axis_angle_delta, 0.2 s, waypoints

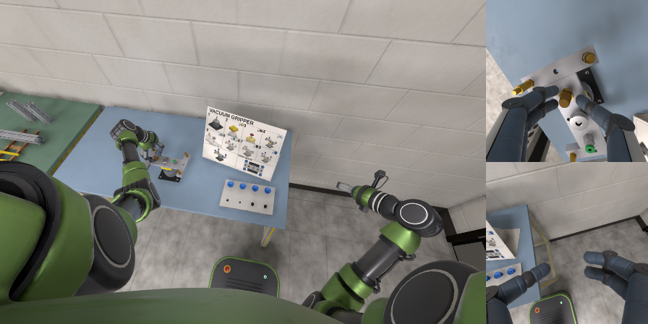R 443 -329 332, 59 -13 -80, -20 -98 1, 44, tips 0 -31 129, 12 30 131, -12 30 131. L 555 548 135, -11 6 -99, 84 -53 -12, 25, tips 0 22 145, 12 -20 147, -12 -20 146. Base. Camera 101 14 969, 51 9 -85, 18 -98 0

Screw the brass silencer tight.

right rotation: 0.75 -0.66 0.05 0.1; gripper: 4.4; thumb: 0.0 0.0 0.0; index: 0.0 0.0 0.0; middle: 0.0 0.0 0.0
left position: 0.1 0.1 0.0; rotation: 0.00 -0.01 1.00 35.3; thumb: 0.0 0.0 0.0; index: 0.0 0.0 0.0; middle: 0.0 0.0 0.0
base: 0.0 0.0 0.0
